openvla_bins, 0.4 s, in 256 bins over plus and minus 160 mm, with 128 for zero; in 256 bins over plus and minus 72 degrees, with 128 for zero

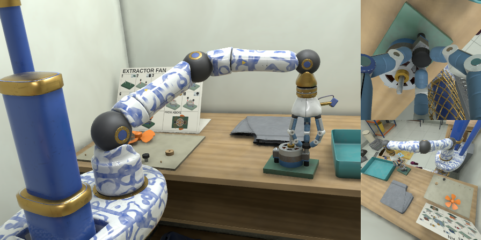R 395 67 1220, 9 95 31, -34 33 -88, 27, tips 0 -21 146, 18 10 146, -19 12 147. Base. Camera 595, -10 -94 -32

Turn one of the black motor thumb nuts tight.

128 127 127 121 58 105 52 128 128 128 129 129 128 127 128 128 128 128 128
